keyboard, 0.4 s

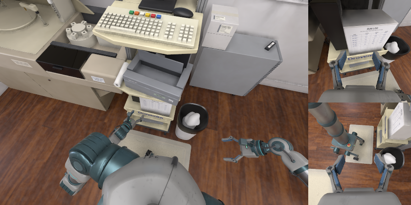R 362 727 140, -63 77 10, 14 -1 99, 81. L -109 948 432, 43 41 81, 89 -1 -46, 72. Base. Camera 1688, 1 87 49, 100 -1 0

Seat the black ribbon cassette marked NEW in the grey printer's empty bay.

R> d4 f2 w1 L> d3 f1 w1 B 27 -76 4.2
